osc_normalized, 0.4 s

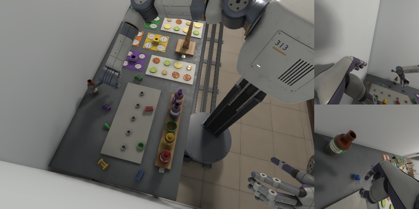R 387 -553 76, -27 14 -95, -31 -95 -5, 15, tips 15 26 124, 15 68 126, 6 44 74, -10 40 66, -21 39 60. L 424 113 414, -9 -85 -52, -85 34 -41, 96, tips 15 11 123, 21 -104 125, 4 -104 125, -13 -105 122, -28 -103 103. Base. Camera 662 -72 860, -37 -27 -89, -67 74 5

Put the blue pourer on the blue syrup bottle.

[-0.019, -0.147, -0.166, -0.058, -0.030, 0.074, 0.69, 0.000, 0.000, 0.000, 0.000, 0.000, 0.000, 0.000, 0.000, 0.000, 0.000, 0.000, 0.000, 0.000, 0.000, 0.000, 0.000, 0.000, 0.000, 0.000, 0.000, 0.000, -1.00, 0.000, 0.000, 0.000, 0.000, 0.000, 0.000, 0.000, 0.000, 0.000, 0.000, 0.000, 0.000, 0.000, 0.000, 0.000, 0.000, 0.000, 0.000]
